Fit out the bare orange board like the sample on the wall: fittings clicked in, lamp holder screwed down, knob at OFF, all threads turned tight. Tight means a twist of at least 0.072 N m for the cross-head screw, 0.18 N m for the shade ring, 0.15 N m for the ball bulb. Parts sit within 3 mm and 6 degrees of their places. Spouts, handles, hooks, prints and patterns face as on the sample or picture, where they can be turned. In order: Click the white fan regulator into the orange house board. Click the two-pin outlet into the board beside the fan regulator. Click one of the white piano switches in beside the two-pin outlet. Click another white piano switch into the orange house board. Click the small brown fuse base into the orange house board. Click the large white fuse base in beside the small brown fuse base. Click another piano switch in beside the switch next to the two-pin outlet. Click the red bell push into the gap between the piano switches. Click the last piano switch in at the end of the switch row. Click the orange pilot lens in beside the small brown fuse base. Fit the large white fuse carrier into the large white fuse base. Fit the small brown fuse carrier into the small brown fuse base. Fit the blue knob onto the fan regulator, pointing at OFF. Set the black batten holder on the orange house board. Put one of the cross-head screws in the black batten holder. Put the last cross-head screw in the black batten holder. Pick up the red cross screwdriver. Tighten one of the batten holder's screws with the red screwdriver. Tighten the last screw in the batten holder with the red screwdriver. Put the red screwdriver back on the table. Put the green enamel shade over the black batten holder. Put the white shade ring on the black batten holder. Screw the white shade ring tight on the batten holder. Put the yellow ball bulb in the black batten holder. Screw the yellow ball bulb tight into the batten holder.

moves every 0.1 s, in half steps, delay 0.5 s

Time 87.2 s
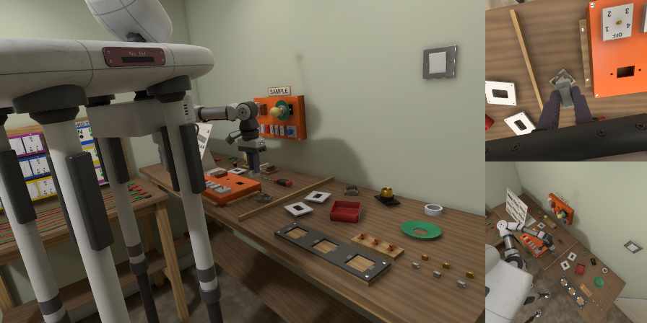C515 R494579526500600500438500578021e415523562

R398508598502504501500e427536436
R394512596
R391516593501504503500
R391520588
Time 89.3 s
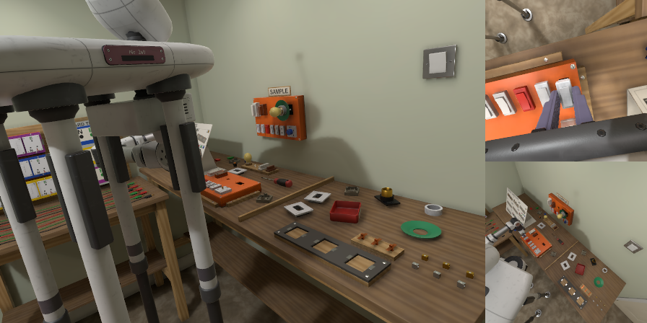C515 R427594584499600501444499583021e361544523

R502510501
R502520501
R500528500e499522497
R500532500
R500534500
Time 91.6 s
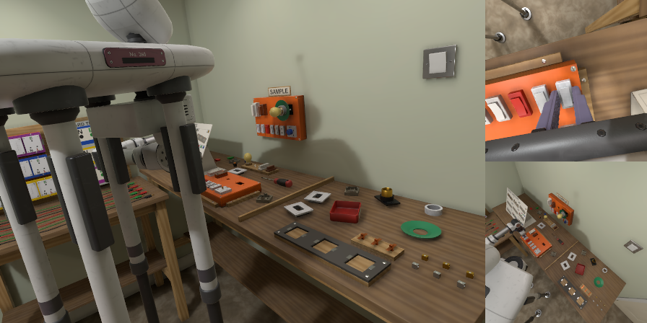C515 R427598584500600501444499583028e361547522

R506476502500494500500
R517454512500482500506
R547458542503450499500
R578476572503418497500
R592492591504408495500
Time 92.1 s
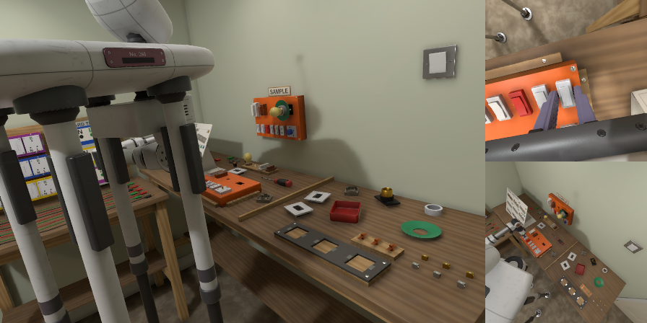C515 R427597584500600501444499583026e361547523

R591498598506412496500
R585502601507418499500e592500585
R580504608509426499500
R574508612509436499500
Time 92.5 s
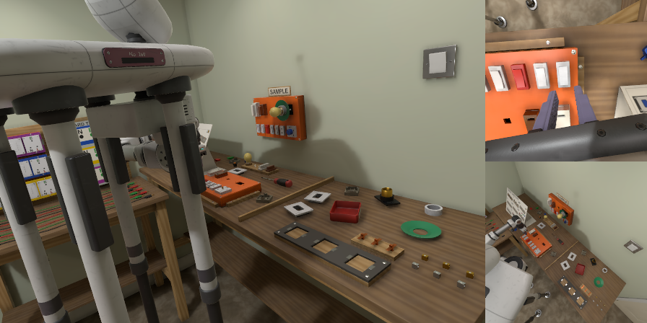C515 R433590590500600502425499566032e364543528

R568508616508444501500
R563508618508454501500
R556508619508462501500
R541508613508472501500
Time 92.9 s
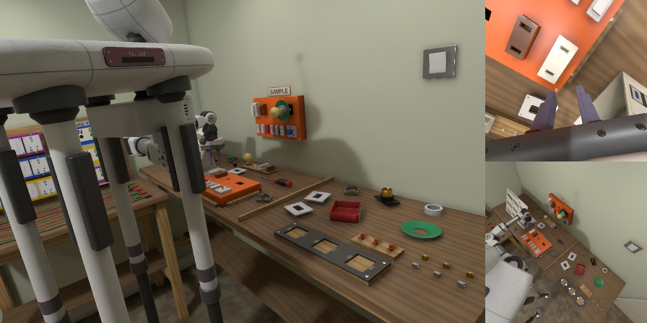C515 R452589611500600506400500509032e382541547

R529510606506480502500
R516512581506488502500
R504514552
R495512528
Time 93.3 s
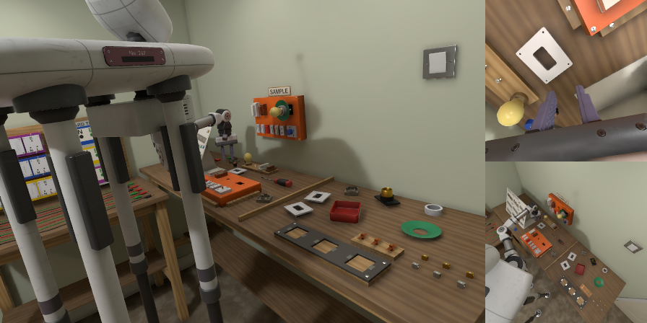C515 R466591635497599510404500471032e405540561

R497510512
R498506504502500501500
hold
hold
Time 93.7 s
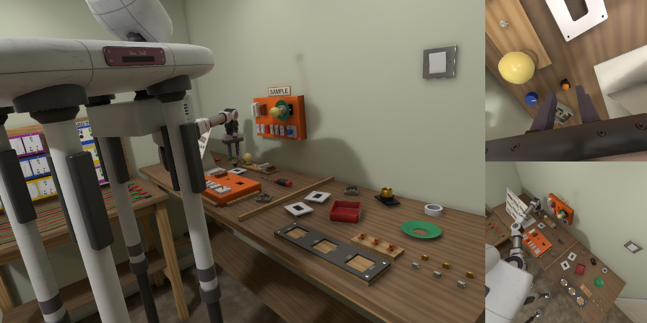C515 R472593655495599512409500458032e436540567

hold
R500506500500480500500
R498516499500462500500
R498534499500460500500
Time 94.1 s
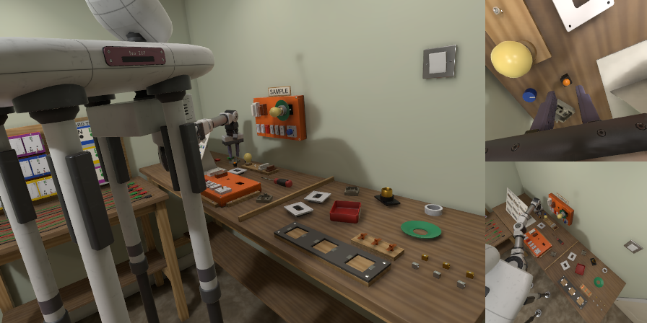C515 R472594656494599513409500458032e437540567

R500548500500468500500
R500544500500480500500
R500530500502492501468
R500514500
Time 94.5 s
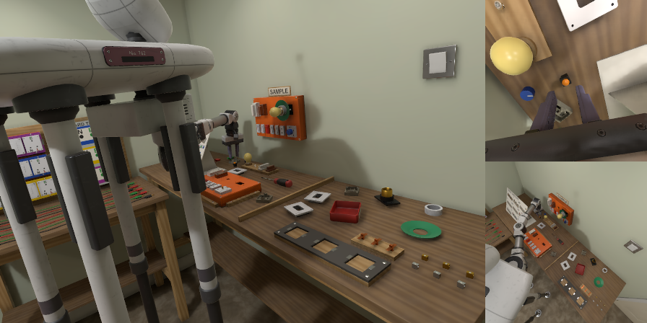C515 R472596656493599512416500446032e439541567

hold
R500500500
hold
hold
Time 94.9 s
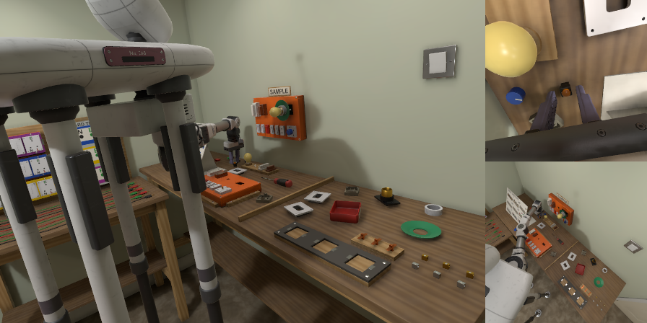C515 R471604656491599511425500433032e442544567

hold
hold
hold
hold
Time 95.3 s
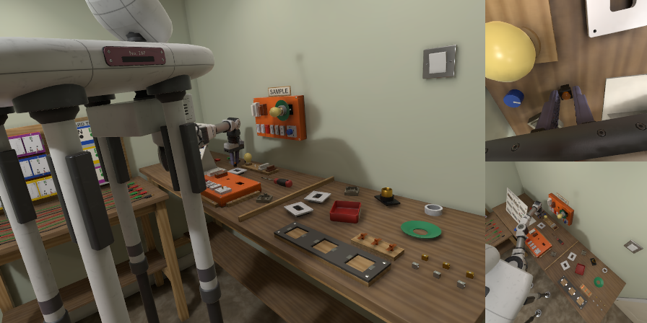C515 R471605656491599511425501434018e441545567

R500470500
R501438494
R497420471
R493420445
R492434423498502499500
R492458397
R491478379498502499500e389500474
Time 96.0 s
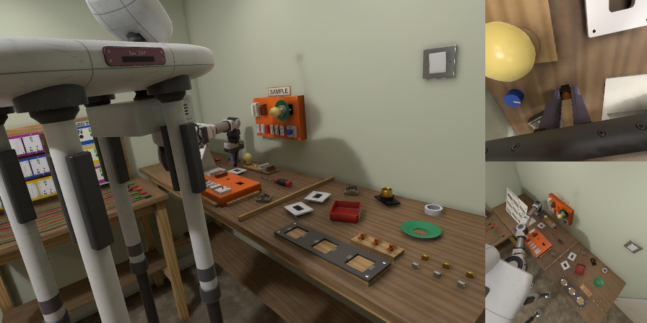C515 R471603656491599511425501434017e441544567

R490490365498504499500
R491496359
R492502355497504501500
R492504355497506501500
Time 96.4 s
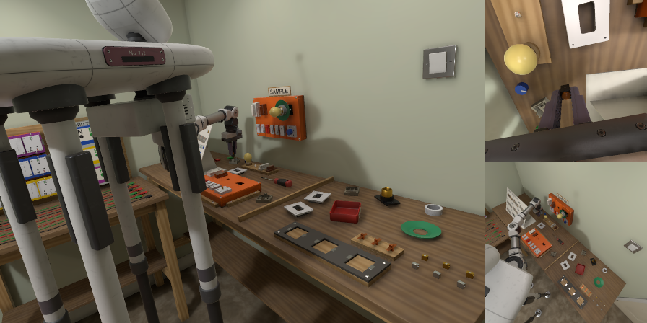C515 R471587646491599512425501434017e424536565

R490506355497508501500
R491510357498508499500e442482462
R492520362496508498500e454474465
R493528379496508500500e463492474
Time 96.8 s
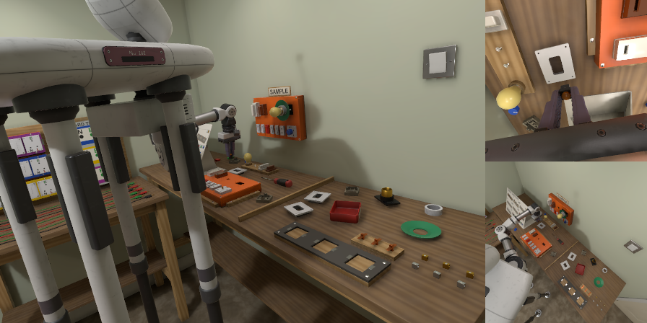C515 R469584615491599513423501436017e398537557

R496534422498506499500
R499536462
R499526487
R500512496
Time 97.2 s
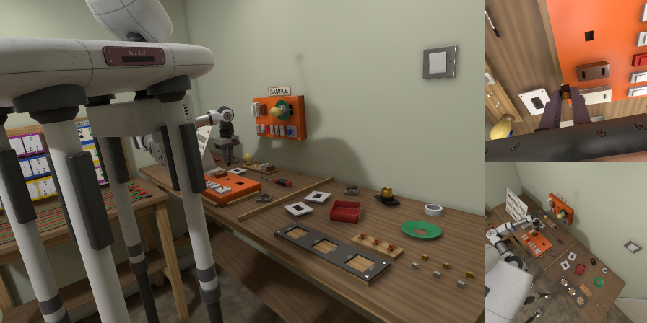C515 R467585589491599514420501440017e388535551

hold
hold
R501502503
R501506503
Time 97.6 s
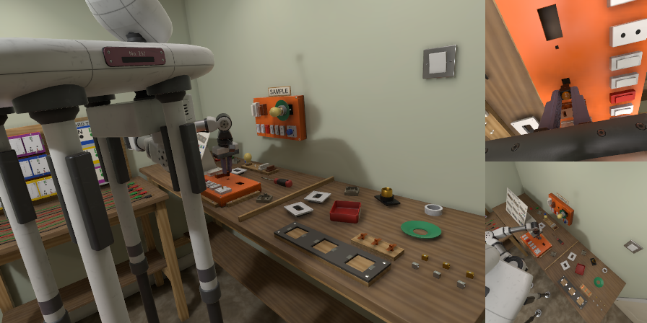C515 R466592572492599513418501443017e382536547

R502510501
R500514500
R500510500
hold
hold
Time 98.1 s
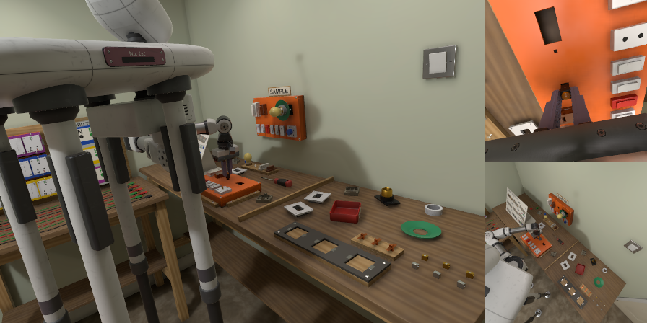C515 R466593571492599513418501443017e382537547

R500508500
R501518498
R500526500
R500530500
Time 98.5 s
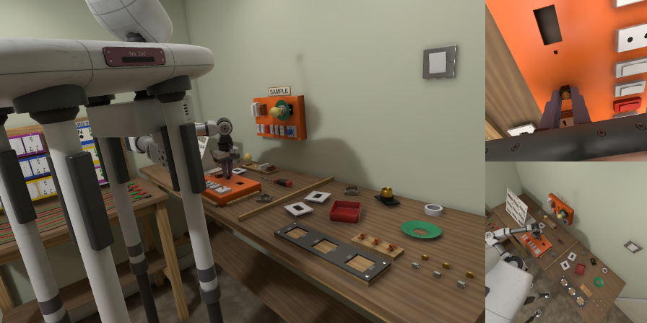C515 R466596572492599513418501443017e382538547

R500532500
R500532500
hold
R500530500496500500500
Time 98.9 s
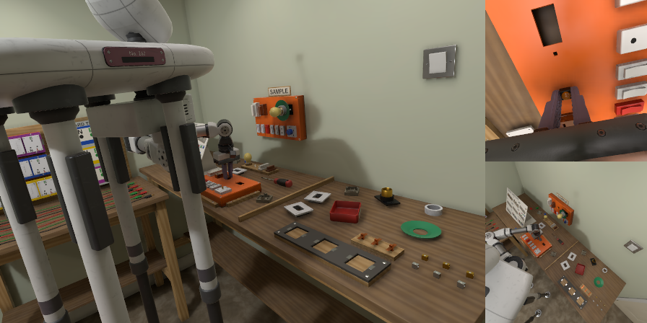C515 R466597572492599514418501443017e382538547

hold
hold
R500518500
R501508498
R501504498
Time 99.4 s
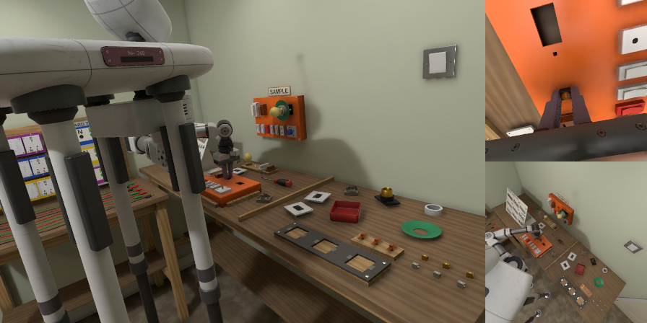C515 R466597572492599514418501443017e382538547

R501500498
hold
R500498500
hold
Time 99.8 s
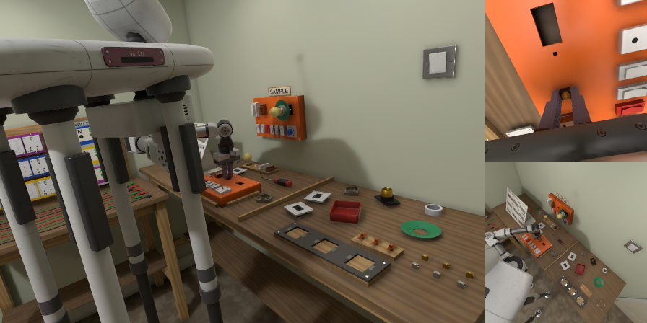C515 R466597572491599514418501443017e383538547

hold
R503498499500500500510
R503498499500502500509
R501498498498502499500
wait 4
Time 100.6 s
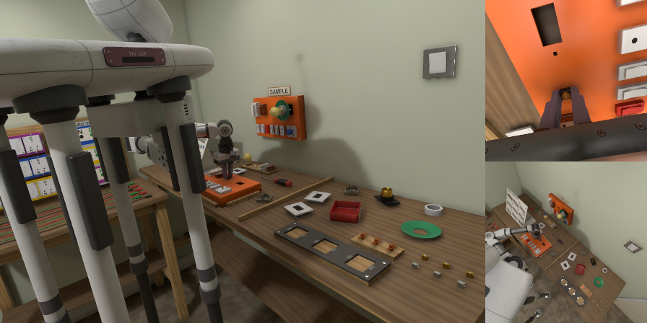C515 R466597572491599513418501443017e382538547

hold
hold
hold
R504472506502504501500
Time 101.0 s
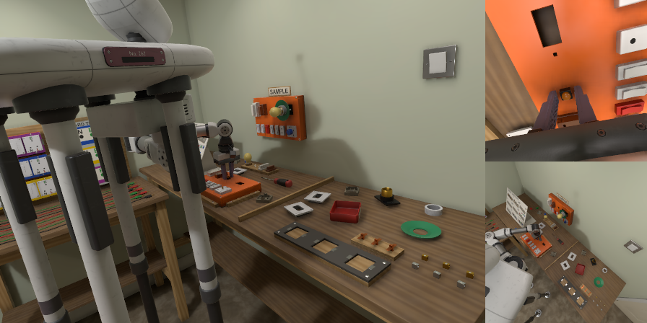C515 R466597571492599513418500443026e382538547

R514448517506516502500
R543448551513548505500
R577462585522580509500
R596478606527596507500
R603488609530600502500
R606494608531602494500
R608498605531602489500
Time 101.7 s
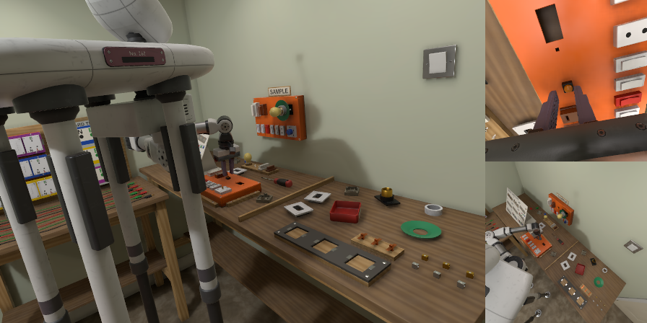C515 R467592573492599515415501448026e384535548

R606506599529598484500
R598514587525590482500
R567522561517566486500
R536526533509538489500
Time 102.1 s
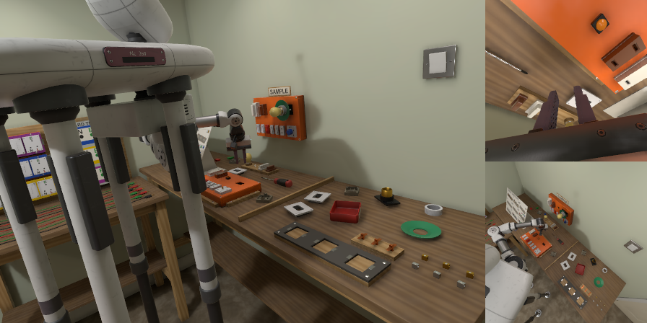C515 R488586596506593536402500518026e397533556

R514520513
R505512504501504498500
hold
hold
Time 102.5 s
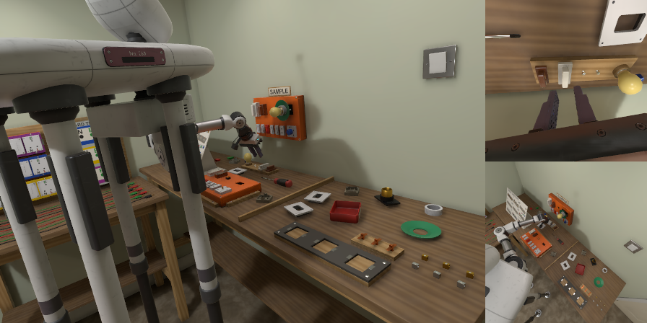C515 R507587614537585537430500571026e402540559

hold
hold
hold
R498514499
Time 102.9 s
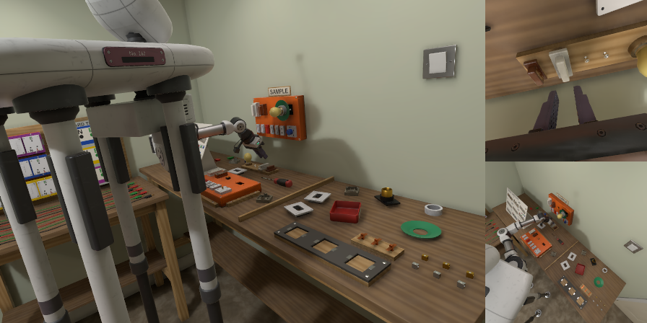C515 R512590618547582533443499582026e403546560

R496528498
R497540501
R500544500
R500536500
R500524500
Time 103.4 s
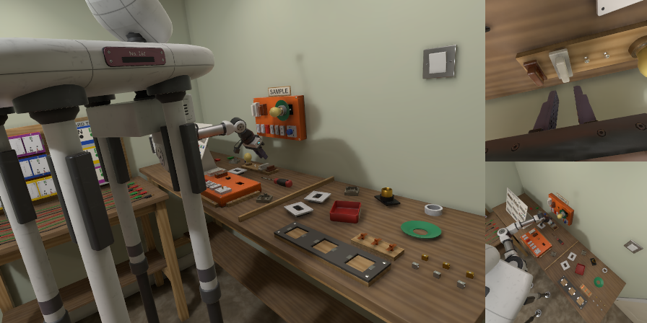C515 R512591618547582533443499582026e403546560

hold
R500504500
hold
R500500500500500500474
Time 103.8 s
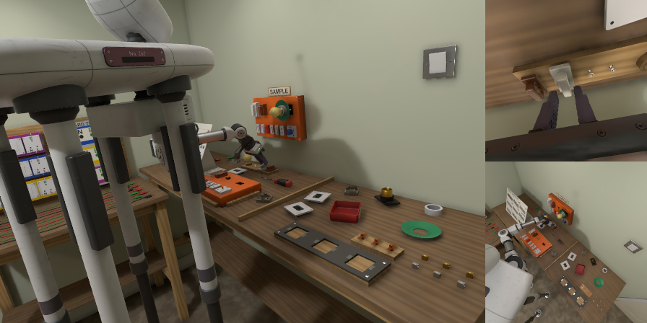C515 R511599618547582533443499582026e403550559

hold
hold
hold
hold
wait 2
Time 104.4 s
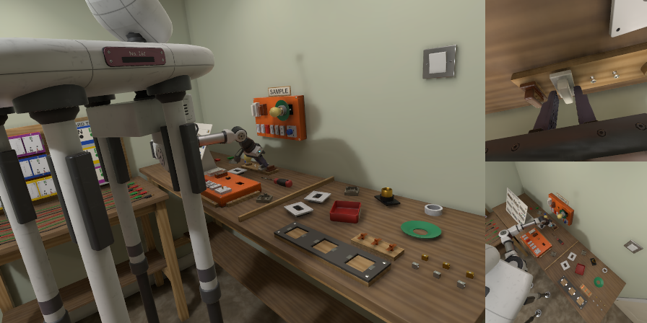C515 R511601618547582533443499582026e403552559

hold
R498474499
R493444497
R470416489
R440410479
R406428471
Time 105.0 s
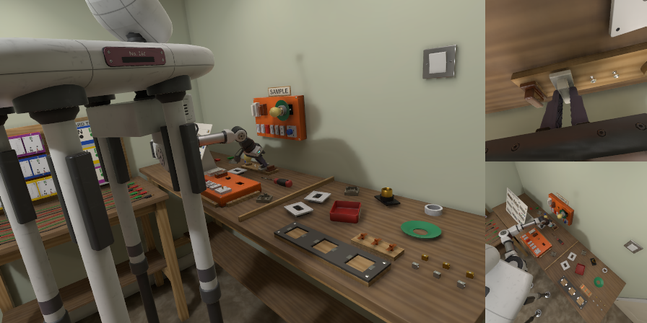C515 R511601618547582533443499582013e403552559

R386456462
R375476457
R371486456
R371494456
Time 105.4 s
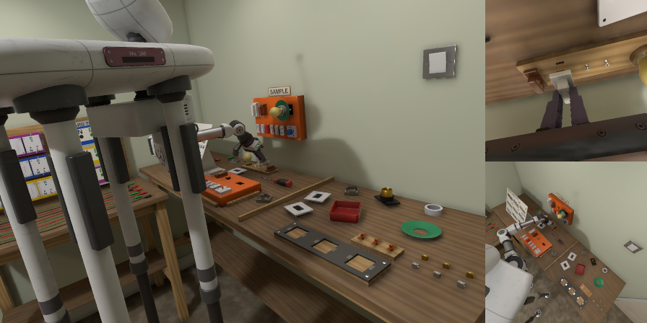C515 R507589617547582533443499582013e397544557

R373502457
R378512459
R392520463e440534405
R427526473
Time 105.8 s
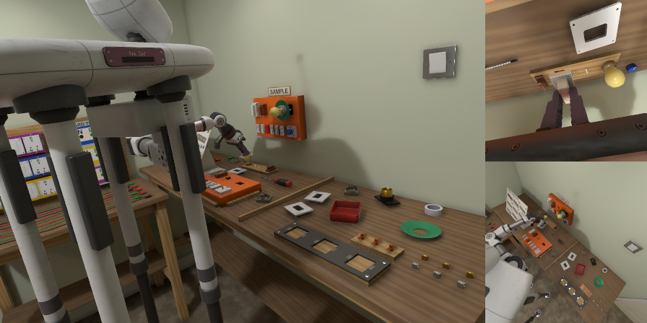C515 R487580609547582533443499582013e381542546

R462528486
R486522496
R496512500
hold
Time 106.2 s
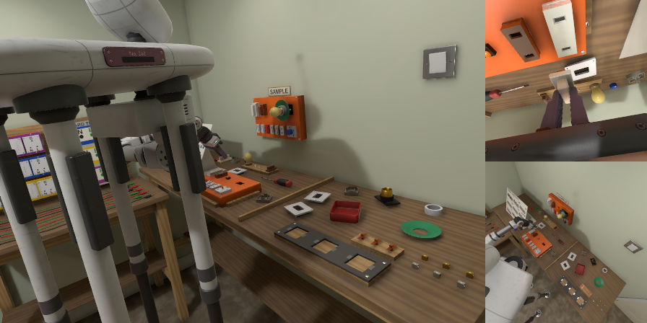C515 R457581599547582533443499582013e360547521

hold
hold
R500502500
R500506500
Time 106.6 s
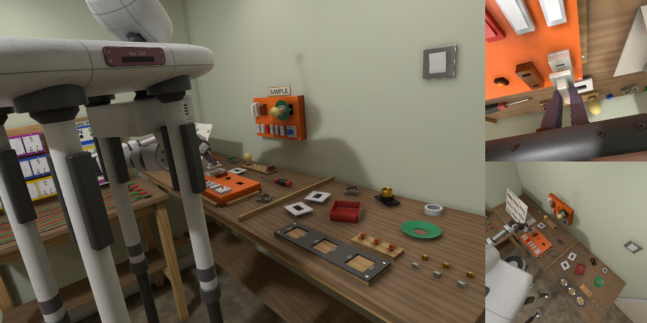C515 R450585596547582533443499582013e357550516

R500510500
R500512500
R501510498
hold
hold
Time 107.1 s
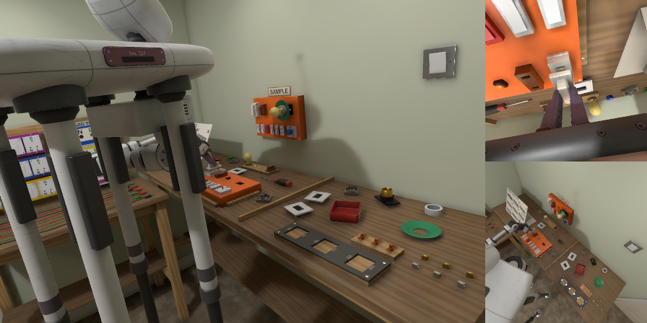C515 R449586597546582533443499582013e357551516

R500502500
R500504500
R500510500
R500520500
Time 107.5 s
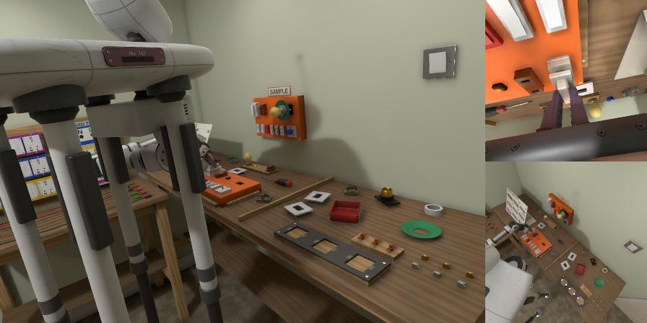C515 R449588596546582533443499582013e357552515

R502526501
R504530502
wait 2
R502516501
R500508500
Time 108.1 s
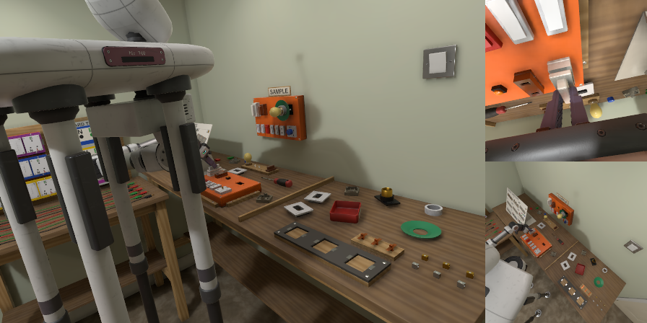C515 R449590596547582534443499582013e357553515

R500504500
R500500500
hold
R500498500
hold
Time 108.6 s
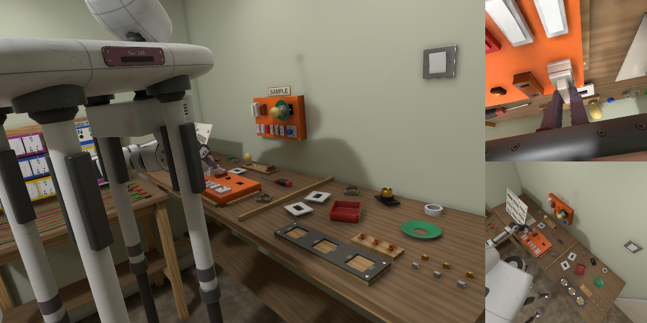C515 R449590596547582533443499582013e357553515

hold
R500498500500500500510
R500498500500500500509
hold
hold
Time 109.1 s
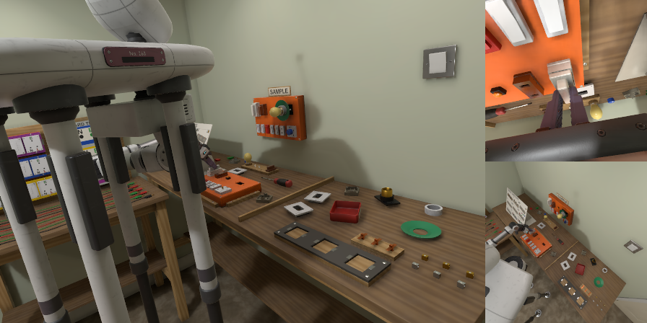C515 R449590596547582533443499582013e357553515

hold
hold
hold
hold
R505476498497512501500
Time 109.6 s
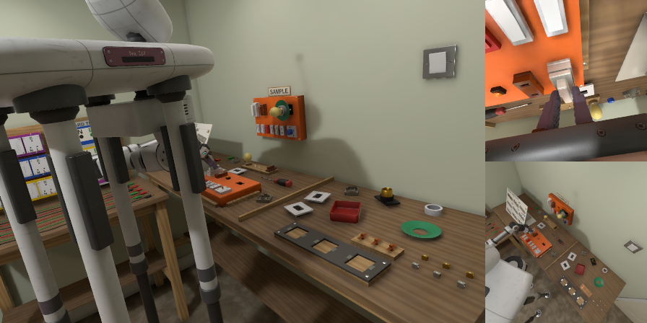C515 R449590597547582533443499582022e357552515

R510454496496530505504
R525458493497564512500
R539478490497594516500
R546494489497610518500
R546502489500612520500
R545506491507612520500
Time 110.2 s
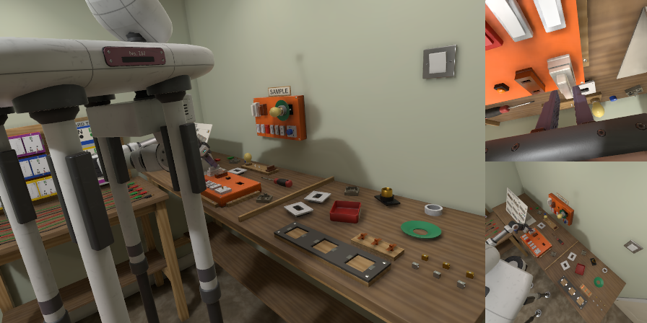C515 R450586596548583529448500585022e358552516

R545508495511612520500
R548510501514612517500
R550510504518612514500
R555512508523612512500
